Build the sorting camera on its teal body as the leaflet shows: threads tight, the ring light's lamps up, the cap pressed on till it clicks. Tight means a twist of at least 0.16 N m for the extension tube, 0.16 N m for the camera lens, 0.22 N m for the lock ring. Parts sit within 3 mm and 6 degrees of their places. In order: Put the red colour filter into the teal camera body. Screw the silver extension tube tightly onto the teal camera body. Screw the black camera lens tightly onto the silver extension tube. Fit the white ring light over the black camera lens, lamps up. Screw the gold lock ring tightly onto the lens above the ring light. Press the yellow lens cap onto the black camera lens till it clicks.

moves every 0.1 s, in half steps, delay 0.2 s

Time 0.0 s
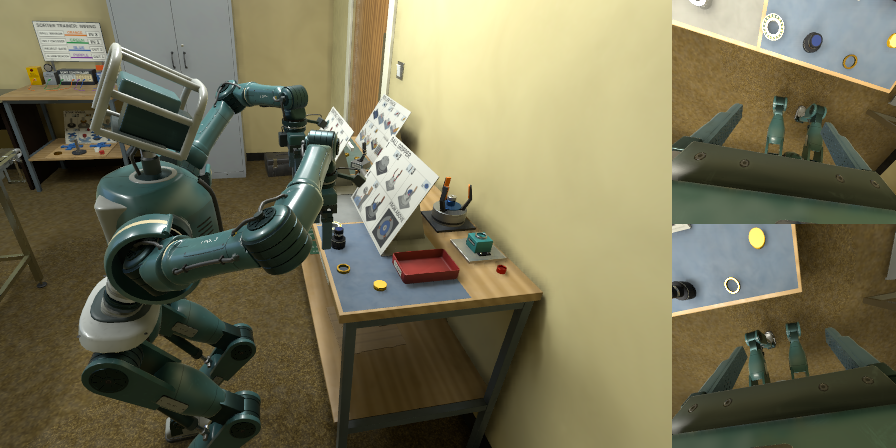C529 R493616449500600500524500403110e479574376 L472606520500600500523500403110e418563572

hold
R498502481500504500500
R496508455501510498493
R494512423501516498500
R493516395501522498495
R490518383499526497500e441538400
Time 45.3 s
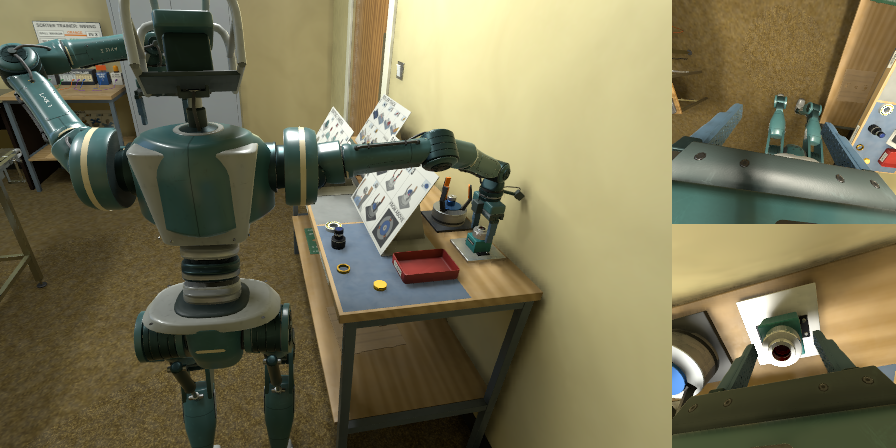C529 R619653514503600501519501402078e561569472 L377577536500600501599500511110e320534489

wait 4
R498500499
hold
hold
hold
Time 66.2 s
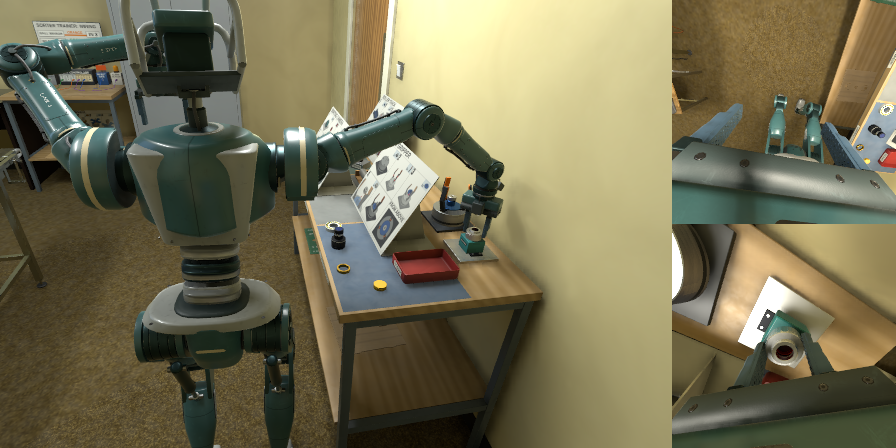C529 R614652513500600499567499426050e553555493 L377577536500600501599500511110e320534489

hold
hold
hold
hold
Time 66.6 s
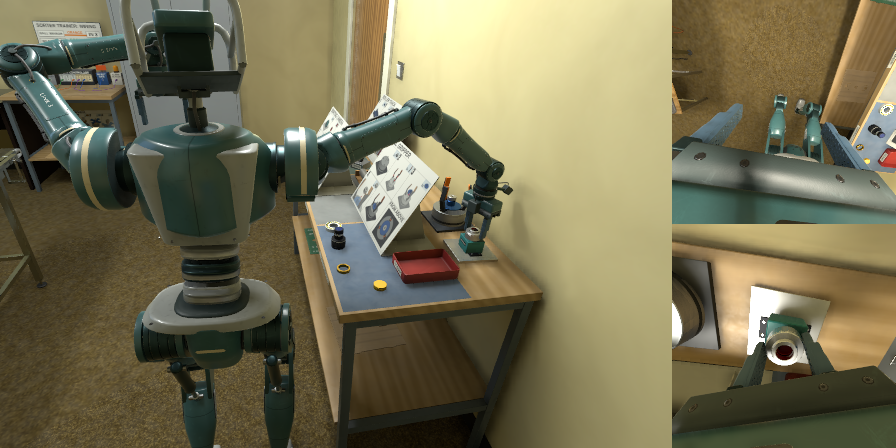C529 R614652513501600500552499415049e553555493 L377577536500600501599500511110e320534489

R496496505502502501515
hold
hold
hold
R501488498500490500500
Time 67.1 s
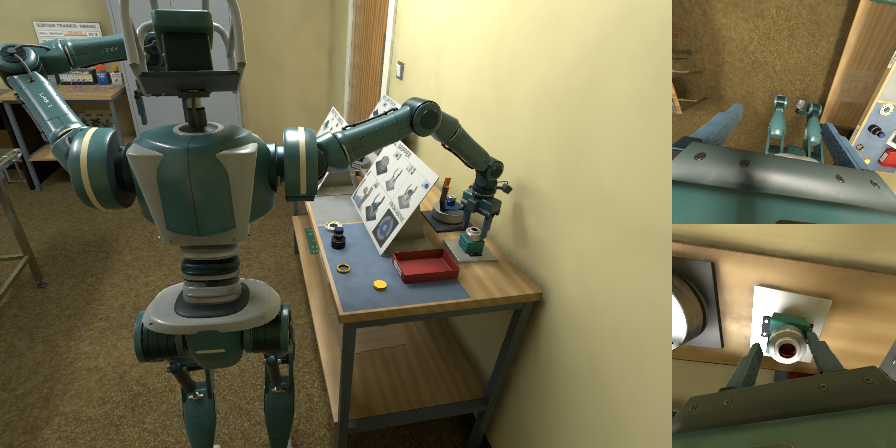C529 R613651513501600500552500414064e553555493 L377577536500600501599500511110e320534489

R501464498500470500500
R500436500498446499500
R501412498498426499500
R499398497500414500500
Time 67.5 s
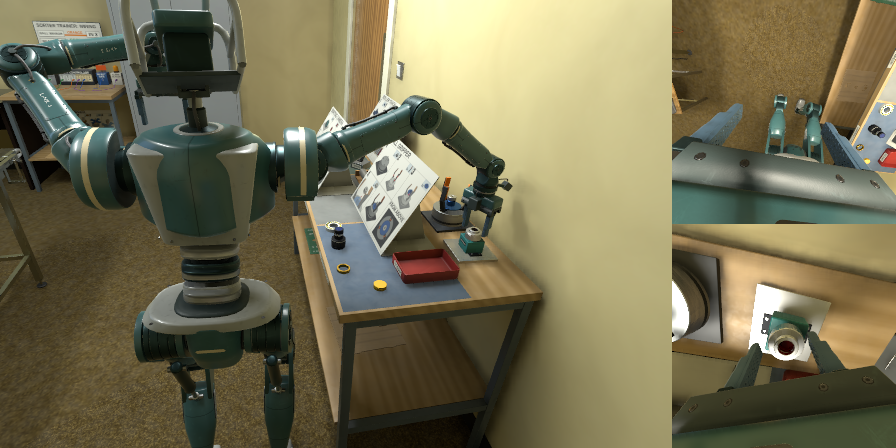C529 R613646513500600500565500424064e552550492 L377577536500600500599500511110e320534489

R499392497500408500500
R499390497498406499503
R499392497498404499500
R499394497498404499500
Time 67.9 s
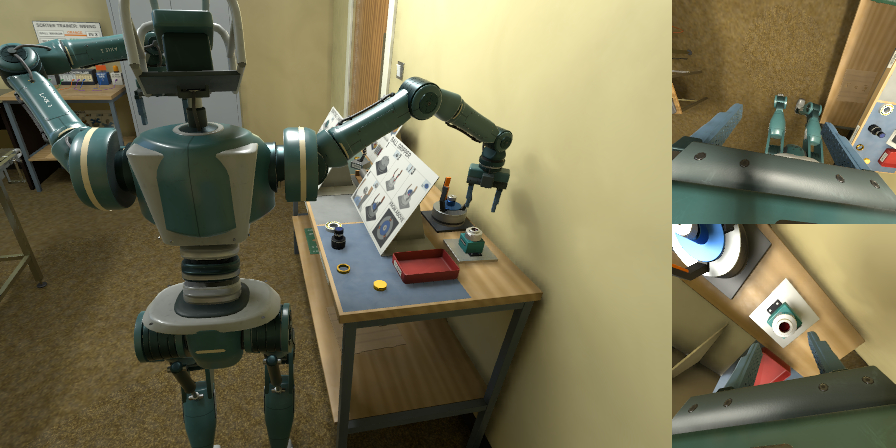C529 R613623513500600501598500479064e548539485 L377577536500600500599500511110e320534489

R496394499500406500500
R494398498500406500500
R494402498499406497500
R491420497498416499500
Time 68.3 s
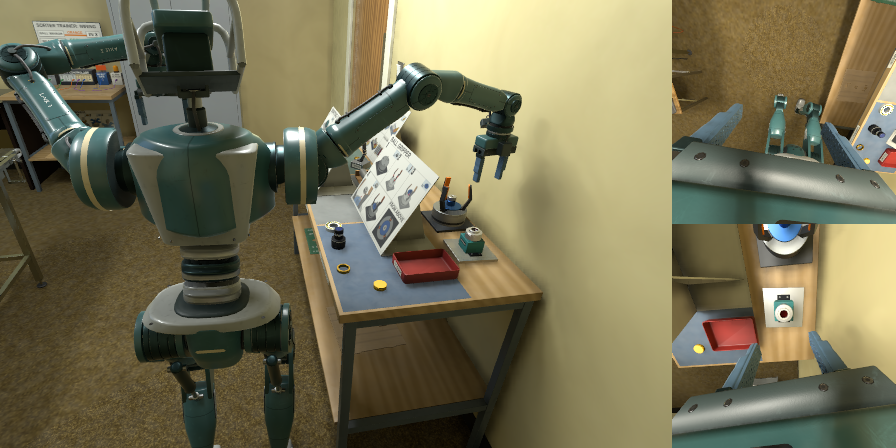C529 R613599513500600500587500550067e546533478 L377577536500600500599500511110e320534489

R487444495500434500500
R489470496500456500500
R494490498500480500500
hold
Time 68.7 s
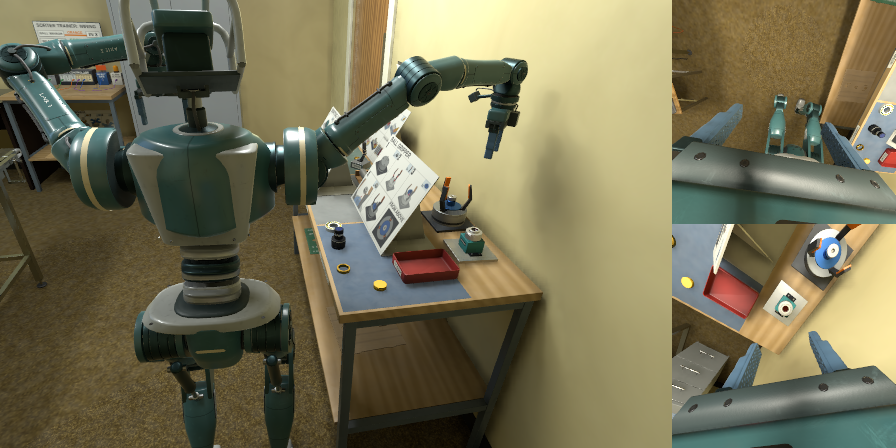C529 R611583512500600500546500589067e544531475 L377577536500600501599500511110e320534489

hold
hold
R500496500e498494506 L500496500
R500482500e498480506 L500482500e500482500
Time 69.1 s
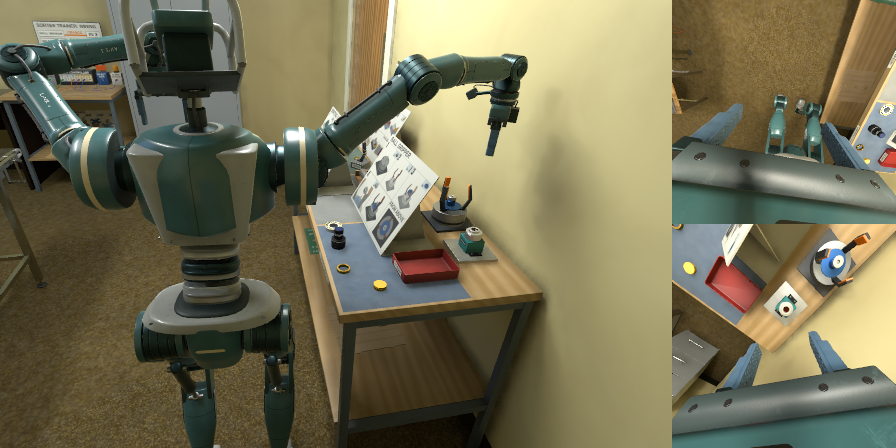C529 R610583512500600500541500591067e544531475 L377577536500600501599500511110e320534489

R500464500e499466502 L500466500e500466500
R500456500e499458502 L500456500e500458500
R500458500e499458502 L500456500e500458500
R500464500e501460498 L500464500e500460500
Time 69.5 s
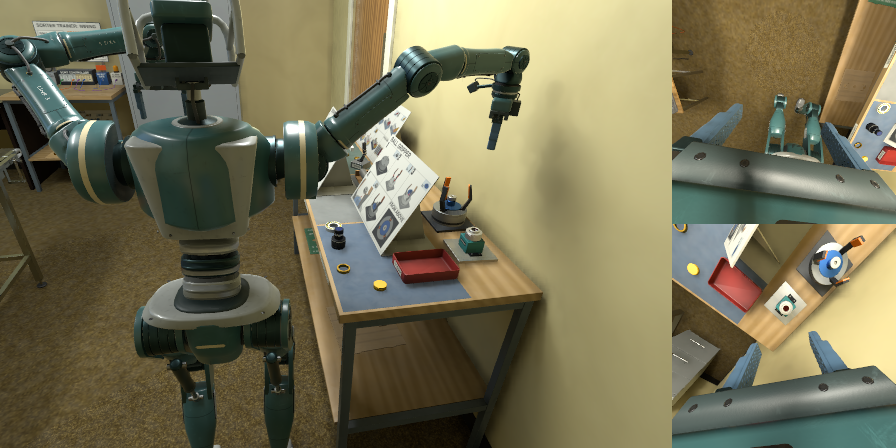C529 R610576512500600500541500591067e544524476 L377570536500600501599500511110e320528489

R500480500e501474498 L500480500e498474499
hold
L500500500
hold
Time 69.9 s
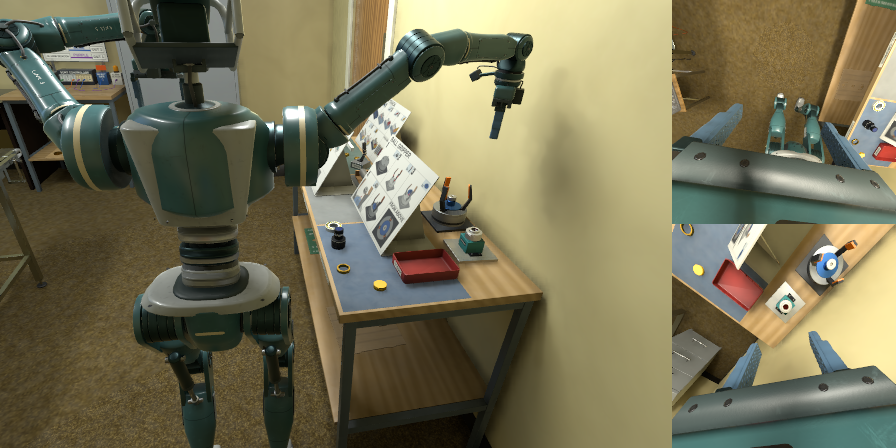C529 R610571512500600500541500591067e544518476 L377565536500600501599500511110e320522489

hold
hold
B499502500
B498507501
B497512502
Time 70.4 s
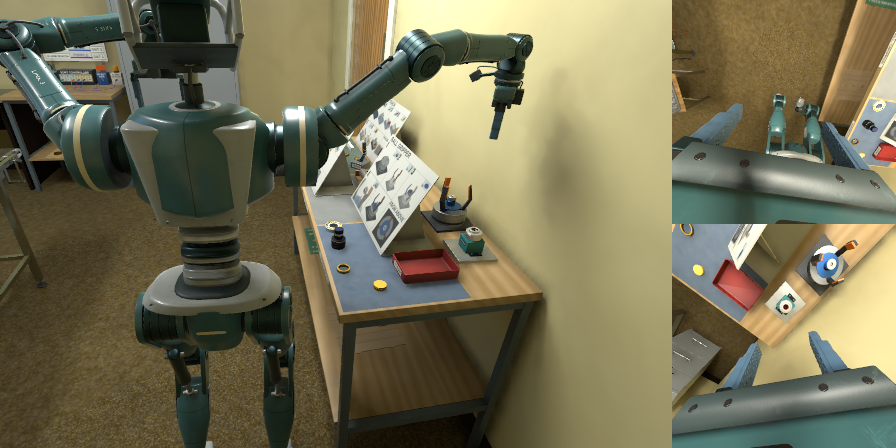C529 R610571512500600500541500591067e544519476 L377565536500600501599500511110e319522489

B495518504
R498498499 B494523505
B493527506
B492530507
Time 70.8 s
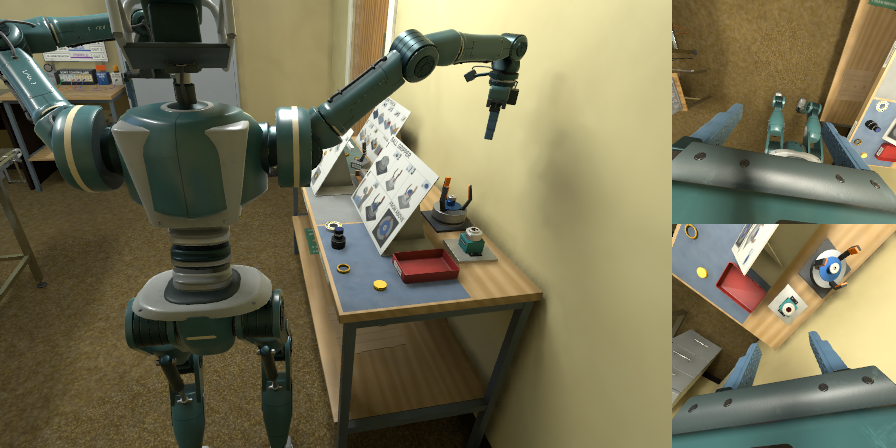C529 R604571511500600500541500591067e536519474 L371565533500600500599500512110e312522485

B491533507
B491534507
B490535507
B490534508
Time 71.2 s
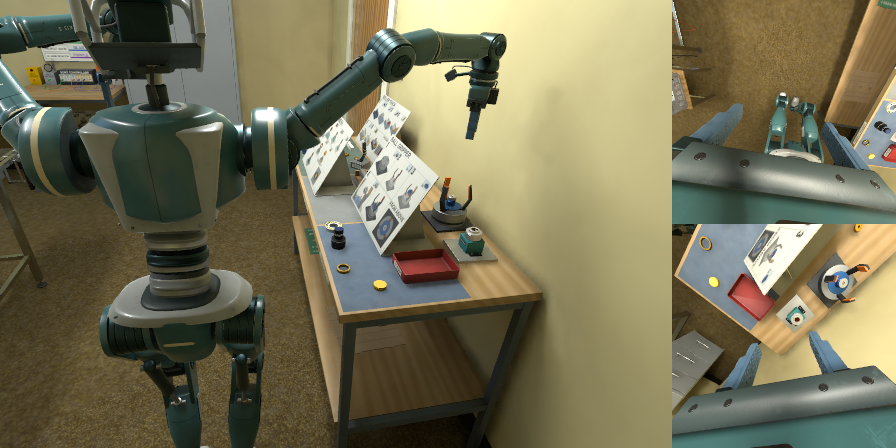C529 R589571510500600500539500592067e522519471 L356565527500600501599500514110e298522477

B491533507
B492530506
B493526506
B494521505
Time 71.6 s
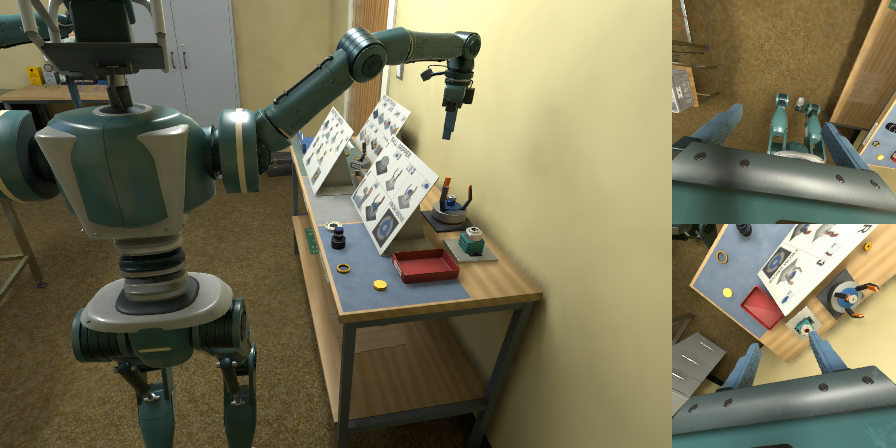C529 R573571507500600500537500593067e507518467 L339565519500600501599500516110e283522468

B496517504
B497512502
B499506501
hold
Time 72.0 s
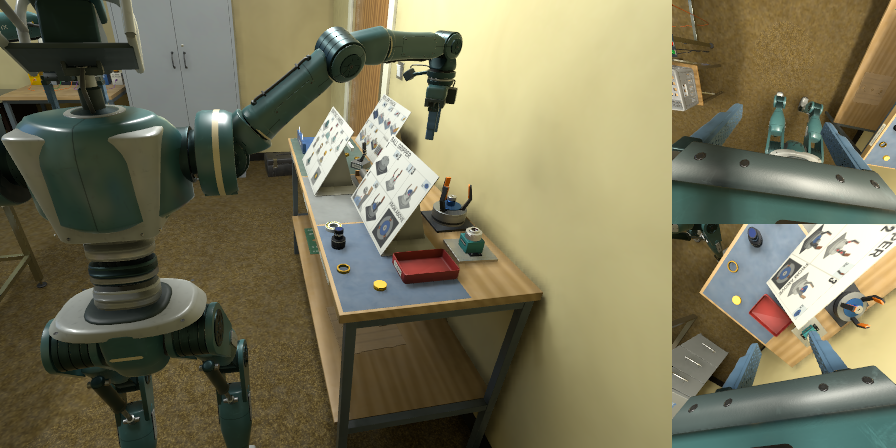C529 R564571506500600500535500594067e500518465 L330565514500600501598500517110e275522463

hold
hold
hold
hold
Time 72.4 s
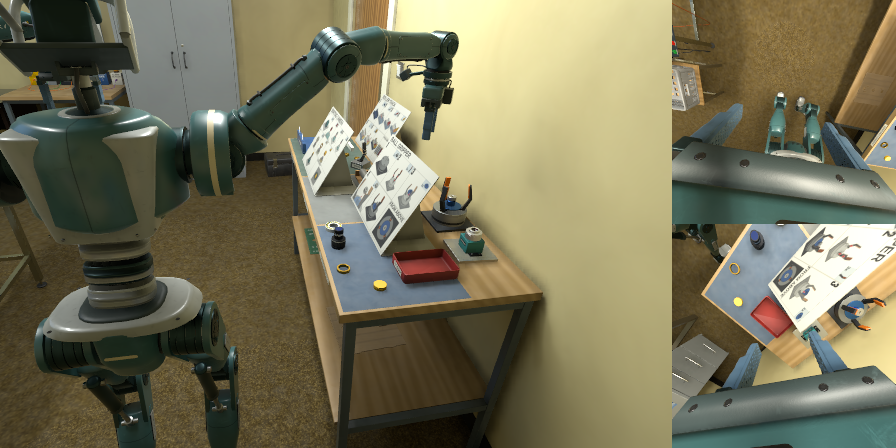C529 R563571506500600500535500594067e499519465 L329565514500600500598500517110e275522463

hold
hold
Re506504492
Re516514479
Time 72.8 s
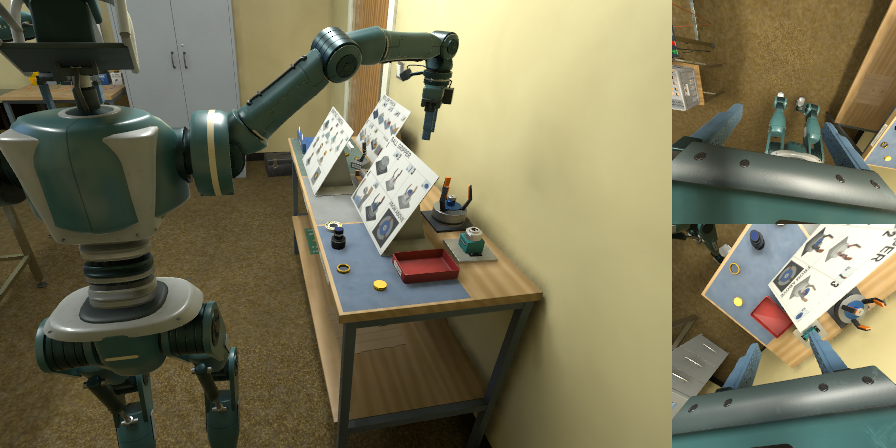C529 R563571506500600500535500594067e499519465 L329565514500600500598500517110e275522463

Re522522470
R501502498e524526469
Re525528474
Re523530477
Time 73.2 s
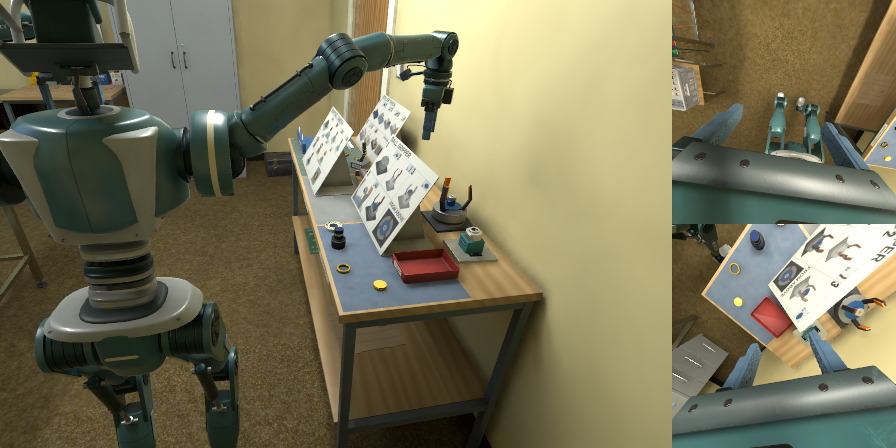C529 R563571506500600500535500594067e503523459 L329565514500600500598500517110e275522463

Re524534480
Re522536484
R501502498e523538488
Re517530492
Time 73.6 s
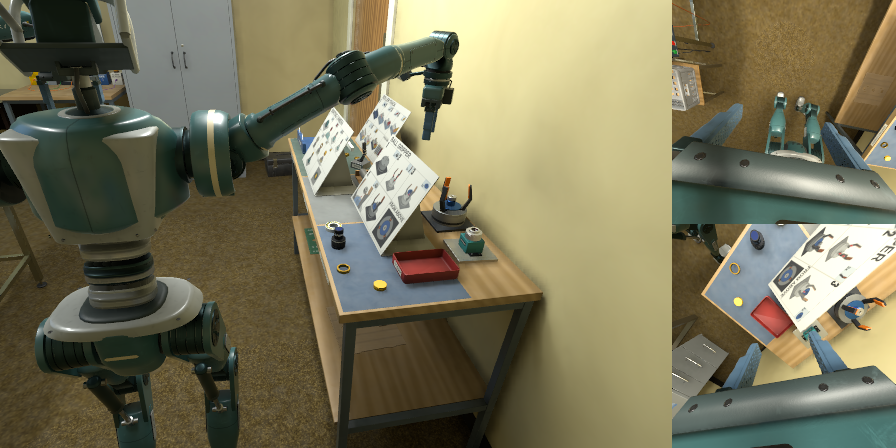C529 R563571506500600501535499594067e508530455 L329565514500600501598500517110e275522463

hold
hold
R481520503500484500500
R463542504499464502500
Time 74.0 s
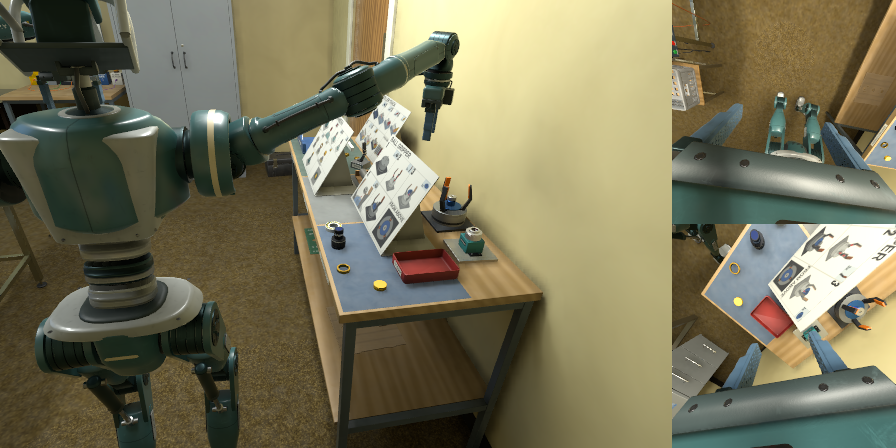C529 R563571506500600500535499594067e511534454 L329565514500600501598500517110e275522463

R445564507497446501500
R431582509498432499500
R419594511500422500500
R415596511500418500500
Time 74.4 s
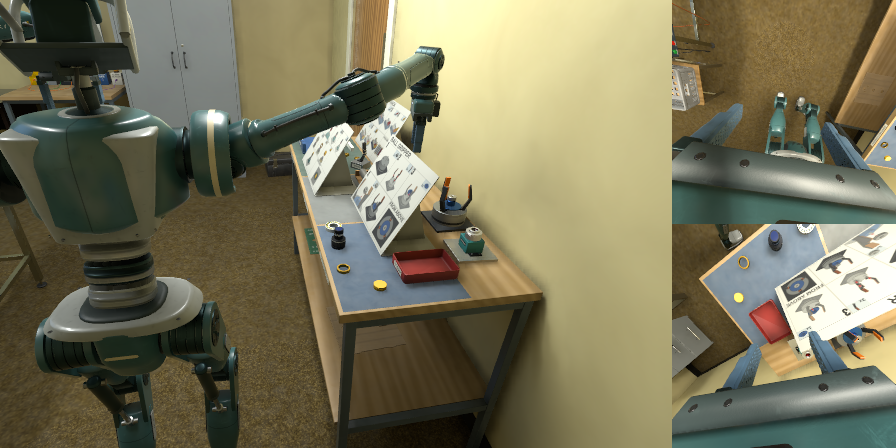C529 R552585507500600499497501600067e512537443 L329565514500600500598500517110e275522463

R414596513500418500500
R416596513499418502500
R416596513499418502500
R416596512500418500500
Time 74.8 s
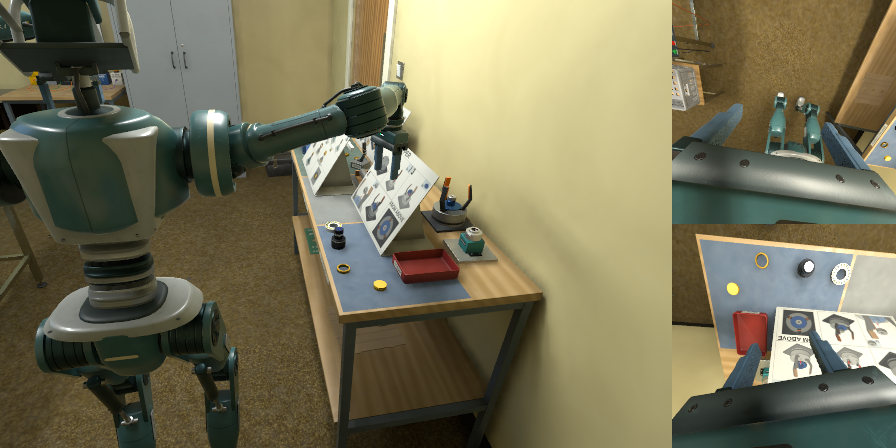C529 R533606510501600499438501578067e513541438 L329565514500600500598500517110e275522463

R416598512500418500500
R416598512500418500500e513530525
R421594511500420500500
R427588512499424502500
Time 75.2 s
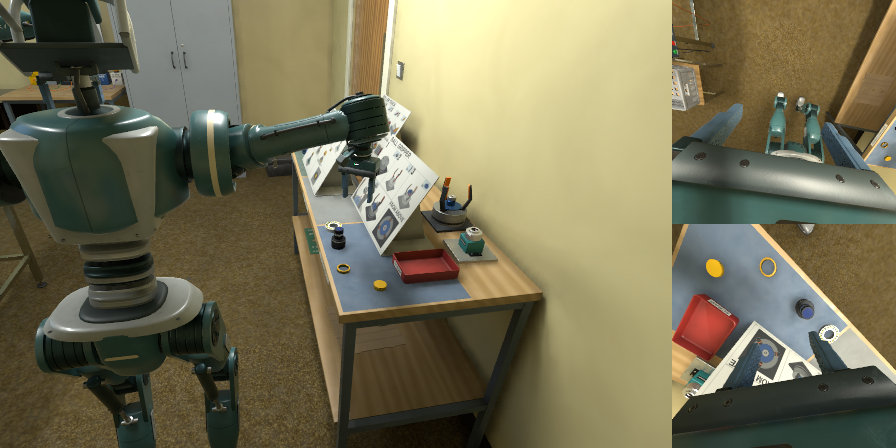C529 R514628512501600499404501526067e515546441 L329565514500600500598500517110e275522463

R446572509499440502500
R467552505502458501500
R484528502502478501500
R494510499500492500500
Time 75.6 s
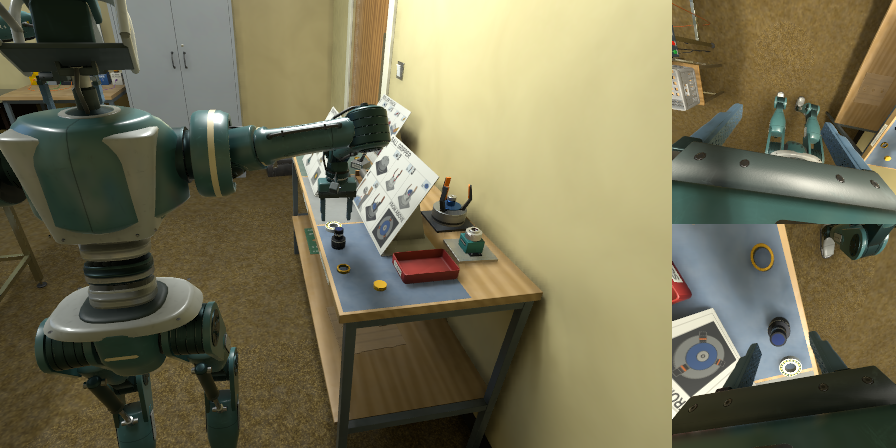C529 R502644514500600500402500480067e517552450 L329565514500600500598500517110e275522463

hold
hold
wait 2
R502500501
R503500503
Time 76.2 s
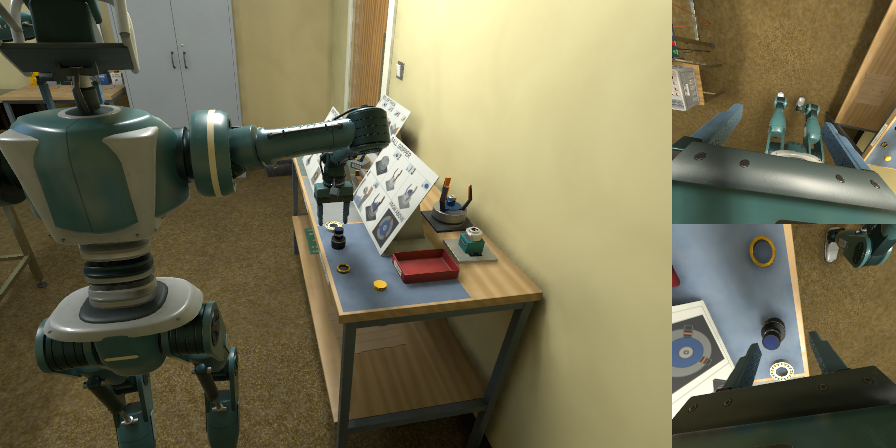C529 R501645514500600500403500476067e517552450 L329565514500600501598500517110e275522463

hold
hold
hold
R518508510
R531518518
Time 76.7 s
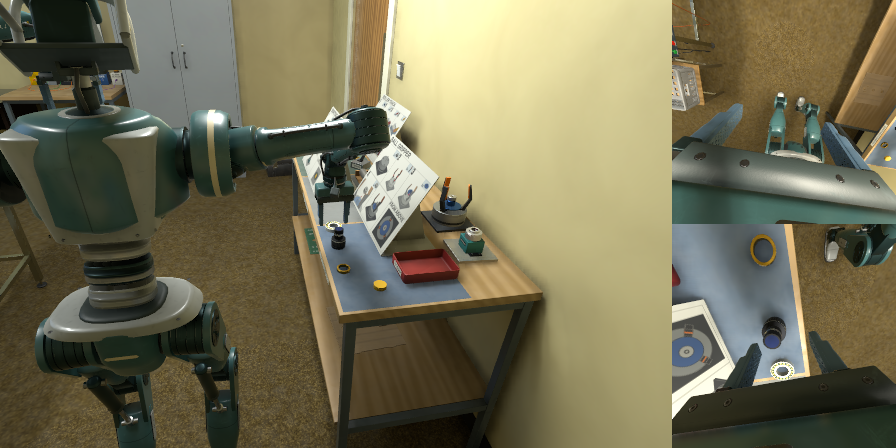C529 R501645514500600500403500476067e517553451 L329565514500600501598500517110e275522463

R524534515
R512544507
R504548502
R500550500
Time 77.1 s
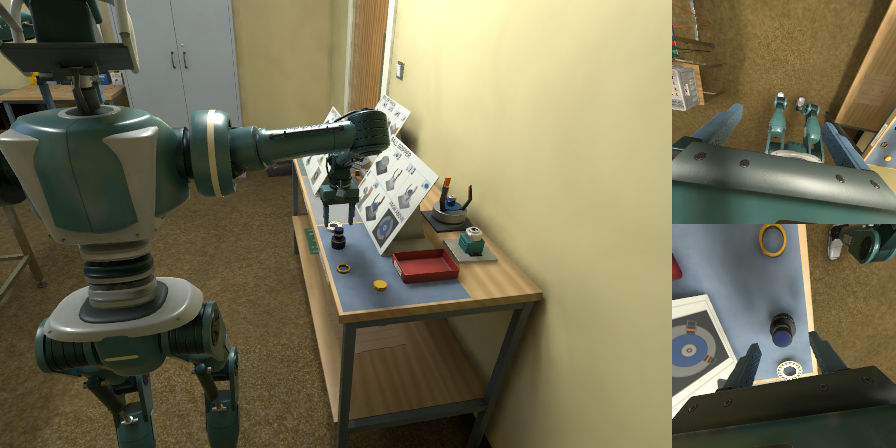C529 R506651517500600500403500476067e517556455 L329565514500600501598500517110e275522463

R500548500
R500540500
R502528501
R500514500
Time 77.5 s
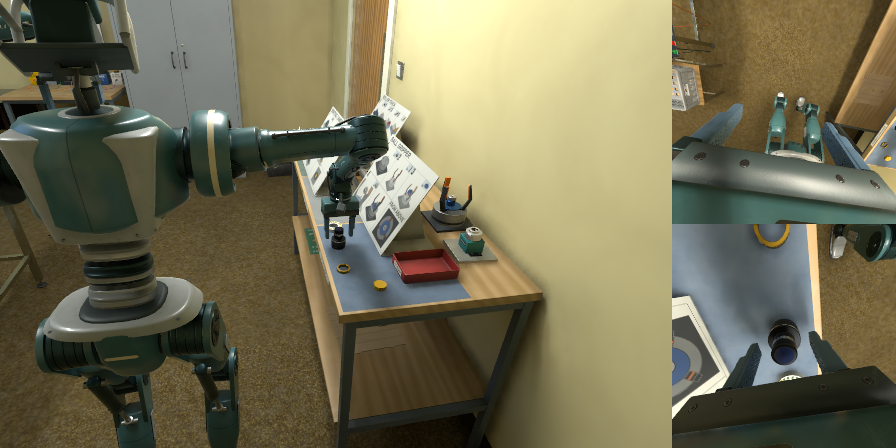C529 R506661517500600500403500476067e518560459 L329565514500600501598500517110e275522463

hold
hold
R500500500500500500494
hold
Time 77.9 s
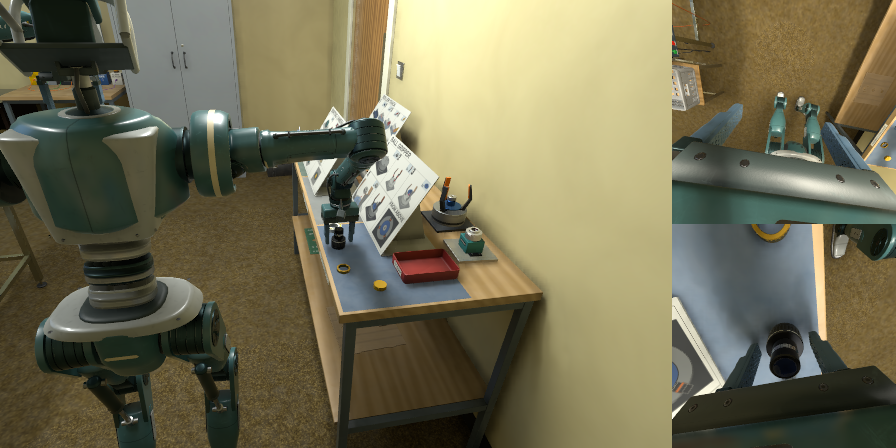C529 R506664517500600500403500476067e518561460 L329565514500600501598500517110e275522463

R500500500500500500494
R500500500500500500494
R500500500500500500494
R500500500500500500494
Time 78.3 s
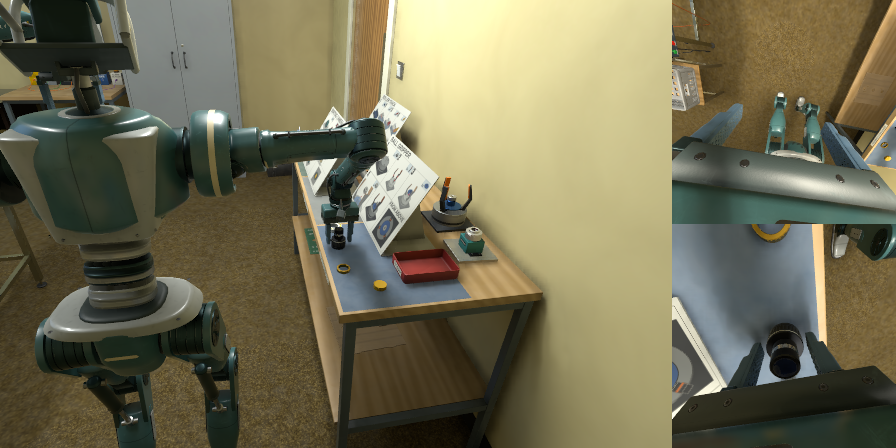C529 R506664517500600500403500476055e518561460 L329565514500600501598500517110e275522463

R500500500500500500494
R500500500500500500494
R500500500500500500494
hold
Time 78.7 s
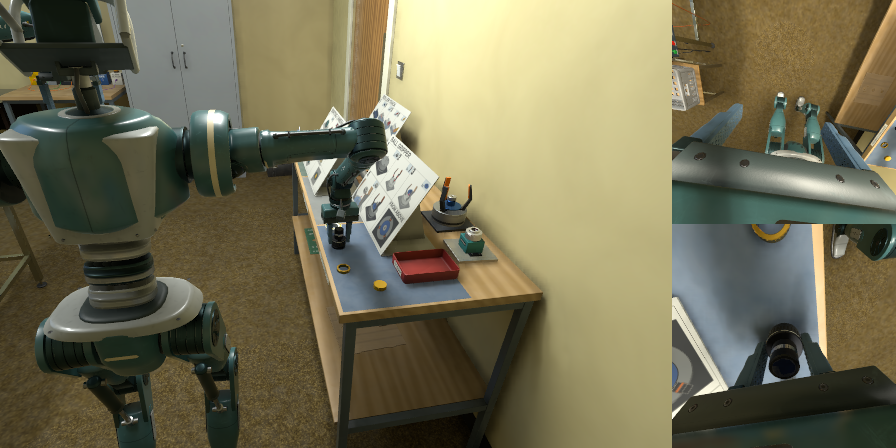C529 R506664517500600500403500476045e518561460 L329565514500600501598500517110e275522463

R500500500500500500494
R500500500500500500494
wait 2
R500472500500490500500
R500440500500480500500
R500408500500468500500
R498388499500460500500e497466453
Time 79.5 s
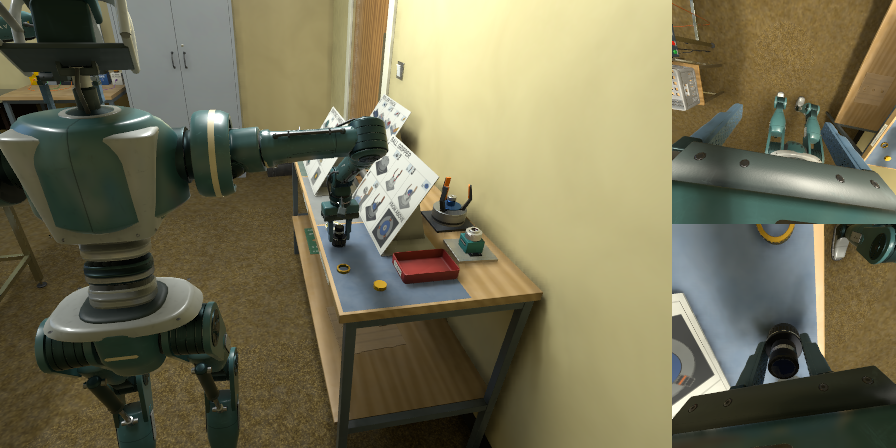C529 R506658517500600500405500469045e517558457 L329565514500600500598500517110e275522463

R498378499500456500500e495468446
R498376499499456502500e494474454
R501374498499456502500e493478462
R500374500500454500500e494488473
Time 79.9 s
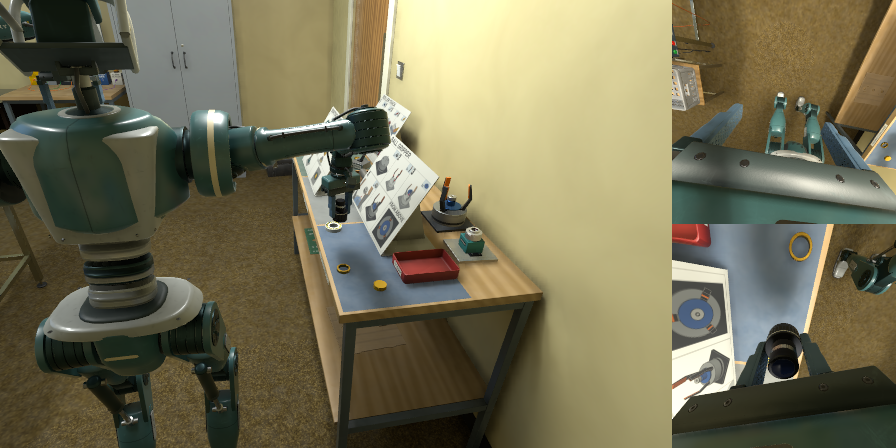C529 R506632517500600501420501441045e516551447 L329565514500600500598500517110e275522463

R500376500500454500500e497496481
R500376500499456502500
R500380500497456501500
R500386500498458499500
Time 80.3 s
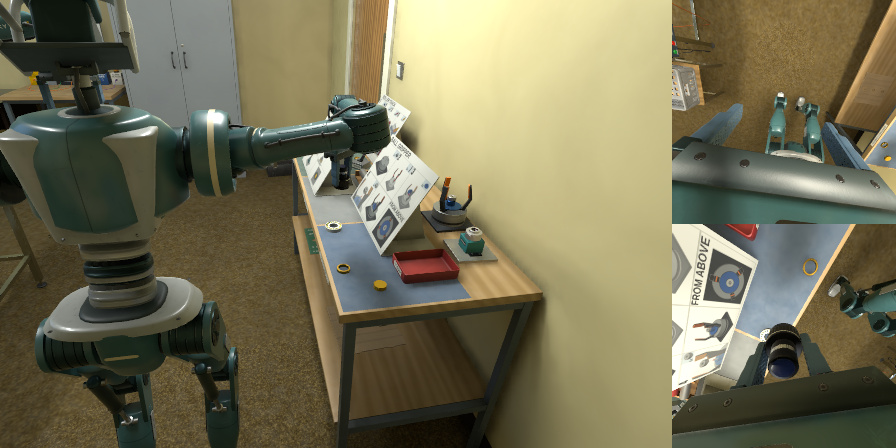C529 R506604517500600501444501417045e516549442 L329565514500600501598500517110e275522463

R500410500500468500500
R497438501500478500500e498488510
R499470502500488500500e496484505
R499490502
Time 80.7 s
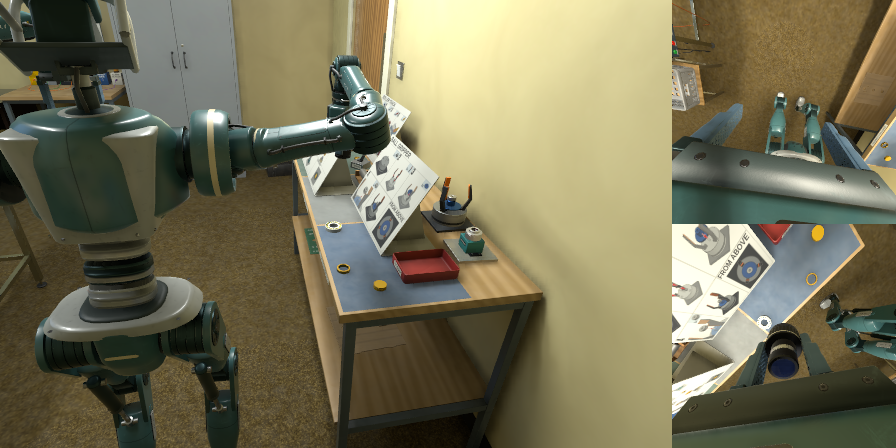C529 R506584517500600500467500406045e516548444 L329565514500600500598500517110e275522463

hold
hold
hold
R500500500
hold
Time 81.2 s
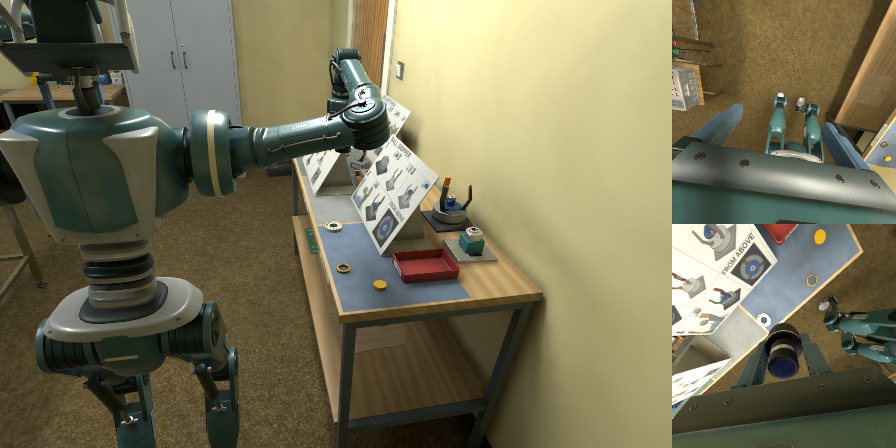C529 R506583517500600500468500405045e515547444 L329565514500600501598500517110e275522463

R500500500
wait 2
B501498498
B502494494
B504488488
B507481481
